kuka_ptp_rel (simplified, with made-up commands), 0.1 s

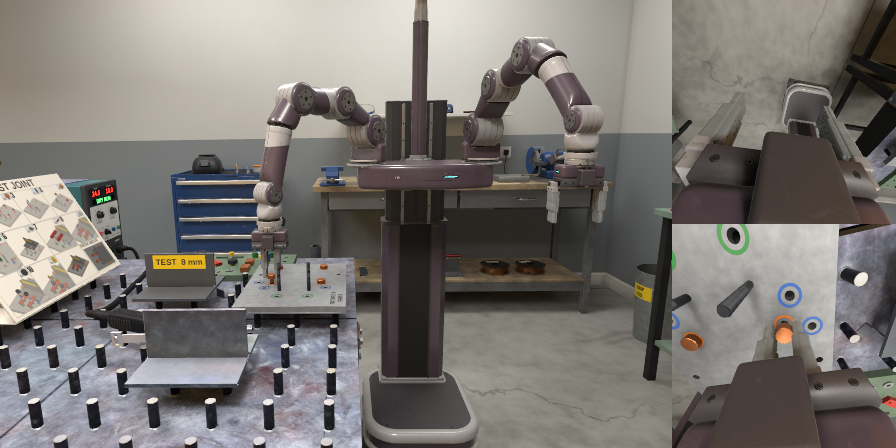R joints 43 58 18 88 0 15 -43, 356 -468 100, 1 -1 -100, 0 -100 1, 23. L joints 12 37 19 81 0 44 -12, 510 283 279, 0 0 -100, 0 -100 0, 94. Torso joints 814. Base. Camera 1580 -249 481, -98 -3 -19, -3 100 -2

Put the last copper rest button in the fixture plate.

R: PTP_REL {A1 -0.02, A2 0.35, A3 0.05, A4 -0.23, A5 0.00, A6 -0.17, A7 0.02}
R: GRIP(11.8)
